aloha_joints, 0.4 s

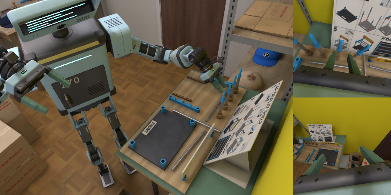R joints 105 38 -43 118 -99 87 31, 447 -101 510, 61 56 -57, 70 -71 5, 110. L joints 5 47 32 109 -141 74 15, 433 620 158, 66 29 -69, 39 -92 -1, 34. Torso joints 495. Base. Camera 1010 -37 937, -66 27 -70, 47 88 -10
[0.092, 0.829, 0.553, 1.909, -2.465, 1.290, 0.270, 0.31, 1.829, 0.665, -0.750, 2.052, -1.734, 1.521, 0.542, 1.00, 0.495, 0.000, 0.000, 0.000]

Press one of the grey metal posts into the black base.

[0.109, 0.805, 0.506, 1.847, -2.520, 1.250, 0.298, 0.31, 1.829, 0.665, -0.749, 2.052, -1.734, 1.521, 0.542, 1.00, 0.495, 0.000, 0.000, 0.000]
